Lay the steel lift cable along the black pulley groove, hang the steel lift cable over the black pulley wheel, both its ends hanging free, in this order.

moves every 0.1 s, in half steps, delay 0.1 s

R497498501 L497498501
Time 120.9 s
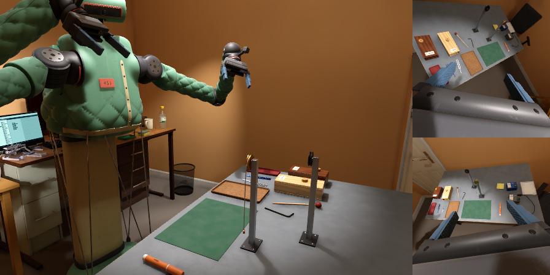C513 R444486445574563478472500404110e315530414 L539509569505567426409473469110e522536717

R506502502
R519508500
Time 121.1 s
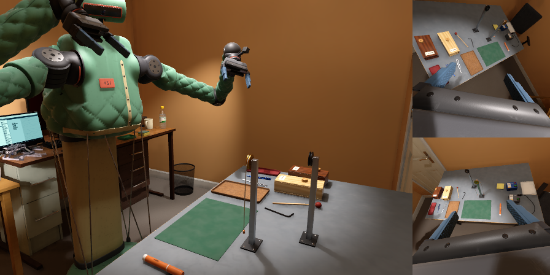C513 R444486445574563478472500404110e315530414 L539509569505567426409473469110e522536717

R540520500501502503500
R565532502503504503500
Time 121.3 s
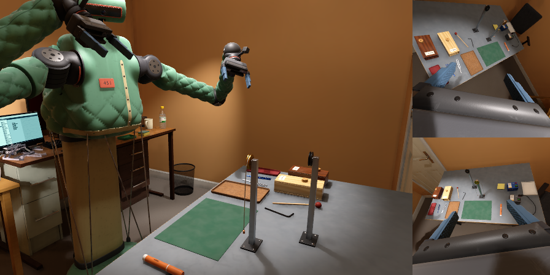C513 R447488445574563478471500404110e318531414 L539509569505567426409473469110e522536717

R583542505503504503500 L499498504
R588544504502504505500
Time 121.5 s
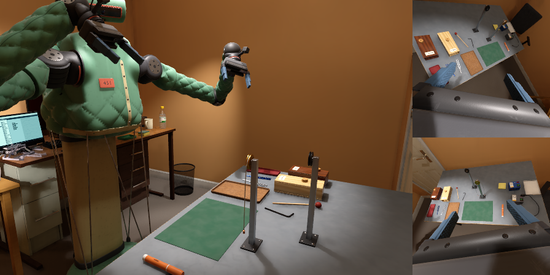C513 R456492445573565478470501405110e326534413 L539509569505567426409473469110e523536717

R585546505504504506500
R588546504504504506500 L495496502
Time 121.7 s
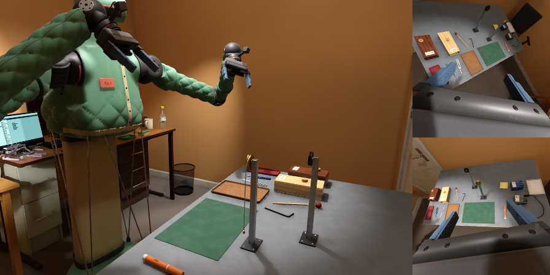C513 R466498445571567477468501405110e336538413 L540509569505567426409473469110e522536717

R589548502504504506500
R587548502504506506500 L496496501
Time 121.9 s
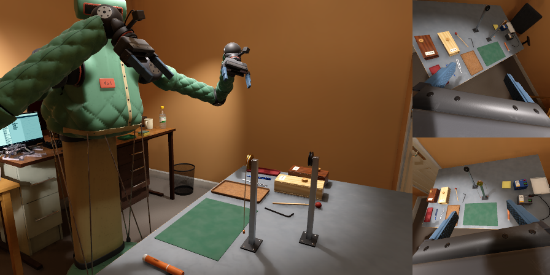C513 R476503446569569478467502406110e346541414 L540509569505567426409473469110e522536717

R587550500504506506500
R587552500504504506477
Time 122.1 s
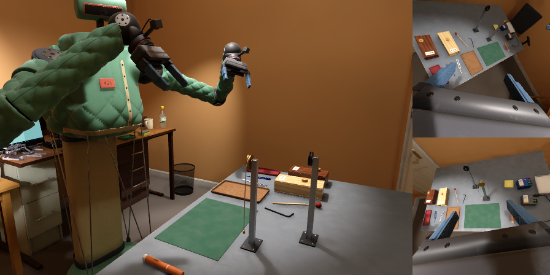C513 R486509446566571477465503406110e356544415 L540509569505567426409473469110e522536717

R584552498504506506500
R581552500504506506460
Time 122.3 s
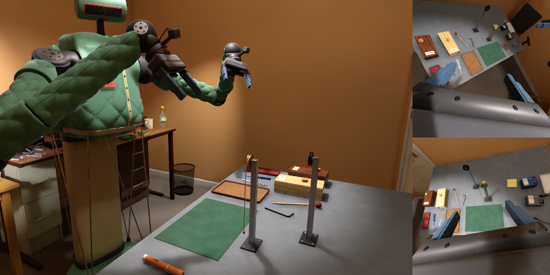C513 R497515446564574478463504407093e365546417 L540509569505567426409473469110e522536717

R582554498504506506500
R580556497506506506475
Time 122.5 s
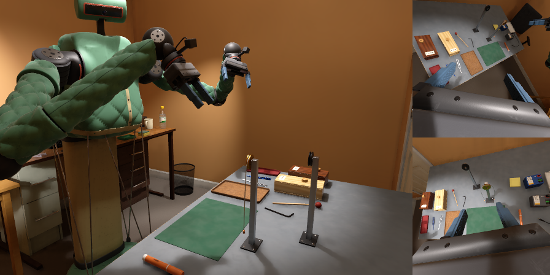C513 R506521446561576478461504408064e372548419 L540509569505567426409473469110e522536717

R580560495508508507500
R577564494507508509475
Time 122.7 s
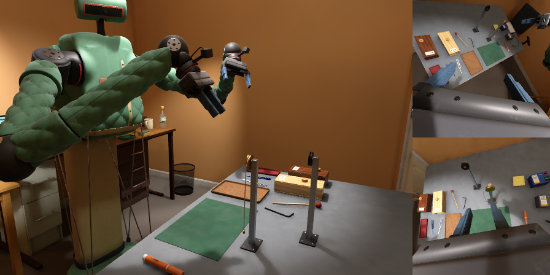C513 R515528446559578478459505409041e379550422 L540509569505567426409473469110e522535717

R567564492507508511500
R555560490507508511500
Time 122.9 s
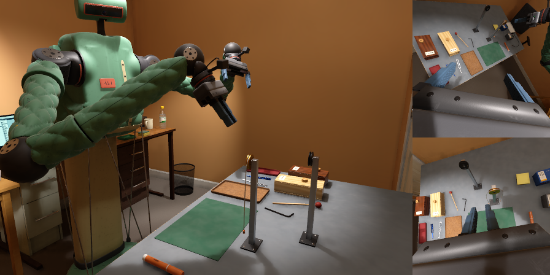C513 R524535445555581479456506411017e386552425 L540509569505567426409473469110e522535717

R536546490506508506500
R519530494505506504500
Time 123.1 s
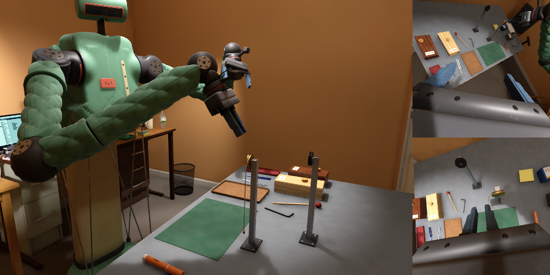C513 R530542444550584479453506412017e392553427 L540509569505567426409473469110e522535717

R506514496503504503500
hold
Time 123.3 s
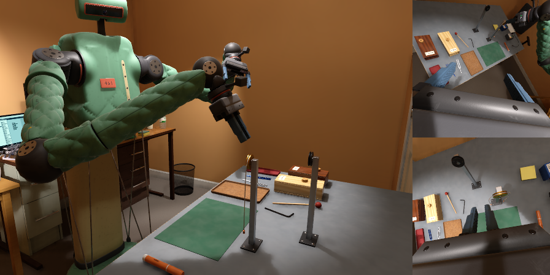C513 R532545443549585479451507413017e394554429 L540509569505567426409473469110e522535717

hold
hold
R498498499
